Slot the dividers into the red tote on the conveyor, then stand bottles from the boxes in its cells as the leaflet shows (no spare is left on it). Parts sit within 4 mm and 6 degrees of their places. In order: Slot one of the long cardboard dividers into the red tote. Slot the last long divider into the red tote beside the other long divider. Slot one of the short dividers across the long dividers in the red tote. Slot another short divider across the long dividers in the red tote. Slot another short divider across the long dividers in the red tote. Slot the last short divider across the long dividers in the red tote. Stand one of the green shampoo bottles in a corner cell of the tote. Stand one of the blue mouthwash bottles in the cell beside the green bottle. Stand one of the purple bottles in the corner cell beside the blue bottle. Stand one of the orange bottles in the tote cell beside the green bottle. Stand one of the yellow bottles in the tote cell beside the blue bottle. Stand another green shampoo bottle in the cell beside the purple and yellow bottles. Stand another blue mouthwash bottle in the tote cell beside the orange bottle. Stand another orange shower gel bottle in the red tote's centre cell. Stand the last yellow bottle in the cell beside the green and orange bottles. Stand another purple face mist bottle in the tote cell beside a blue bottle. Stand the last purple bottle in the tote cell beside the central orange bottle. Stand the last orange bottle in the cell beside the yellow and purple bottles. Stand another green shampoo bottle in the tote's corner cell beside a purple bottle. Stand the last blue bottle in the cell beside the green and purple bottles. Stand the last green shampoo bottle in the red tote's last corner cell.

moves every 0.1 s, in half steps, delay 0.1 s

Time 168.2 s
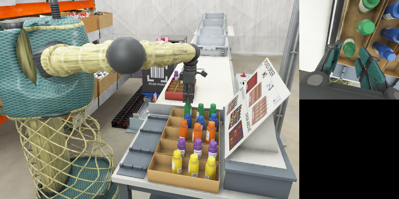C524 R548625524500600500474500403042e483545425

R499522501e503510500
R499508501
hold
hold
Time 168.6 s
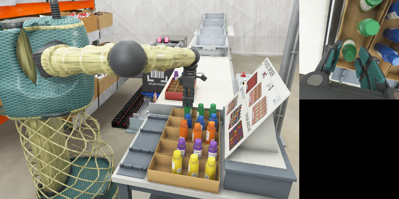C524 R548630524500600500474500403042e483547425

R499500501500500500460
R499500501500500500460
R500500500500500500462
hold
hold
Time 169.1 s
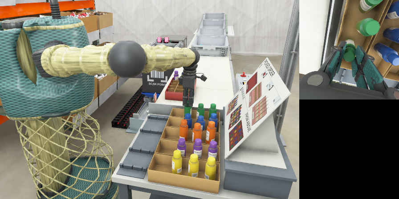C524 R547630524500600500474500403024e483547425

hold
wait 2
R500484503
R500464503
R499438501e492478497
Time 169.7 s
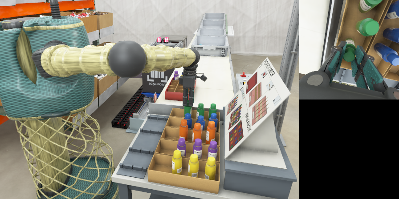C524 R548629524500600500474500403024e483547425

R499422501e490472499
R499426510e496466507
R500436525e506468517
R499448552e523476534
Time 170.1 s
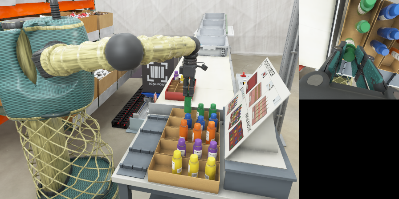C524 R547614524500600500474500403024e482541425

R499454578e534470551
R499464595e543470565
R499472603e547476572
R496480606e548482579
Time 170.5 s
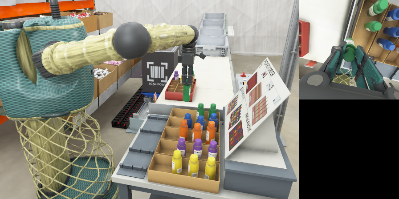C524 R547605539500600500474500403024e488534435

R498482607e544484578
R496486609e543486582
R496488609e540486585
R496490609e537488588
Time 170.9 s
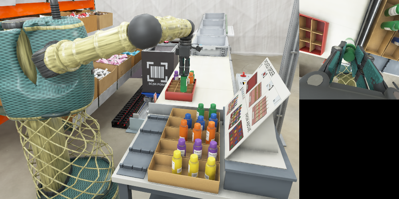C524 R546601560500600500474500403024e498531453

R498490607e534490590
R498492607e531492590
R496494609e529494593
R496494609e524496595
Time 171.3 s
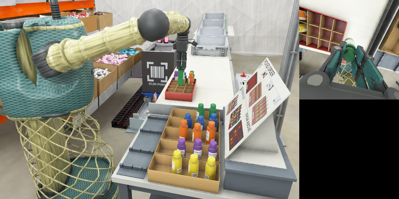C524 R545599586500600500474499403024e505528473

R496494609e522498598
R496494606e517498596
R498494607e513500598
R498494607e509502599
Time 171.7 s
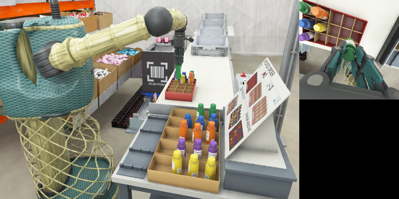C524 R544598610500600499474499403024e510528495

R496498606e506504599
R496508603e503510596
R496524592e503520588
R499542566e503526562
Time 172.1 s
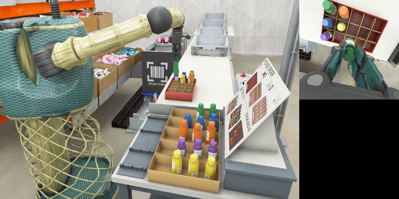C524 R543598633499600499474499403024e511529518

R500552540e504528538
R500552517e506528517
R501542501e506522503
R501530499e504516499
